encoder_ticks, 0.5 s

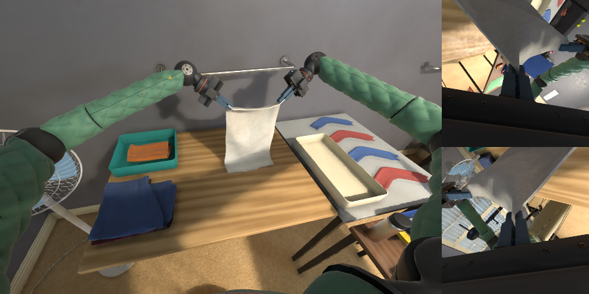R joints 68 65 -60 91 135 -95 33, 735 -411 1146, -31 76 -57, -21 -64 -74, 3. L joints 77 23 -73 94 -62 63 66, 734 -183 1146, -31 -76 -57, 20 -64 74, 3. Torso joints 730. Base. Camera 146 -22 1493, 71 -15 -69, -21 -98 0
2816,2786,1368,3079,3589,967,2428,3,2922,2309,1217,3122,1337,2760,2799,3,730,0,0,2048

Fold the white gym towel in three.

2803,2747,1364,3019,3555,968,2386,3,2904,2293,1211,3064,1328,2770,2744,3,730,0,0,2048
